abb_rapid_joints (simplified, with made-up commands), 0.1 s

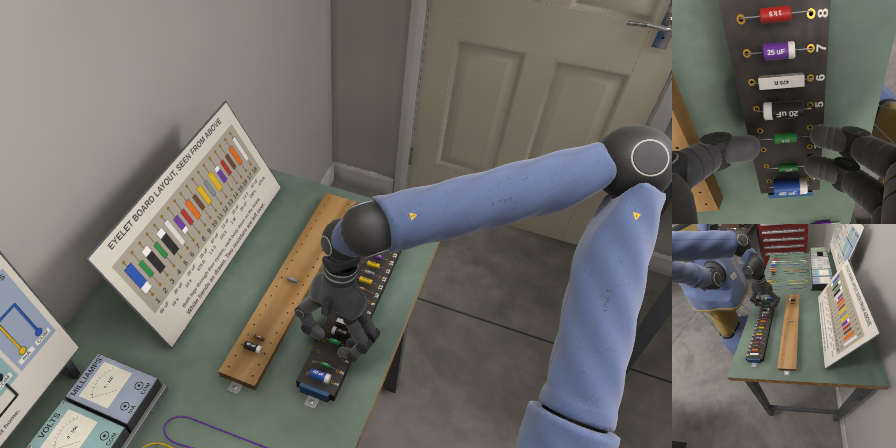R joints 0 127 13 129 -61 44 -29, 504 -414 890, -1 21 -98, -99 10 3, 42, tips 0 -33 159, 15 33 161, -15 30 160. Torso joints 354. Base. Camera 232 147 1945, 28 -60 -75, -91 -42 0
MoveAbsJ [0.3,127.2,12.5,128.5,-61.4,43.5,-28.7], v10, fine, tool0;
g_MoveTo 42.2;
Set_thumb [0.0,-33.4,159.3];
Set_index [15.2,32.8,160.6];
Set_middle [-15.2,29.9,159.6];
Set_torso [354.1];
Set_base [0.0,0.0,0.0];

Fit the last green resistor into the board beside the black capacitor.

MoveAbsJ [0.2,126.9,12.3,128.8,-61.3,43.0,-28.7], v30, fine, tool0;
g_MoveTo 37.8;
Set_thumb [0.0,-30.9,157.8];
Set_index [15.2,28.4,159.2];
Set_middle [-15.2,29.5,159.7];
